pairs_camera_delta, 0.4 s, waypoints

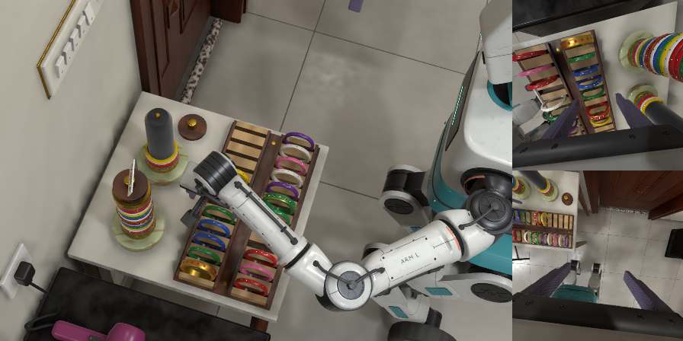R 216 -377 1484, -6 46 89, 33 -83 45, 128. L -85 66 1564, -5 24 97, -91 -41 5, 87. Base. Camera 1531, 6 -46 -89

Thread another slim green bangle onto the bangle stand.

R: position x=+0 y=+0 z=+0 | L: position x=+5 y=+12 z=+3 rotation rx=+5.4 ry=+3.8 rz=-7.5 | base forward=+0 left=+0 turn_left=+0.0
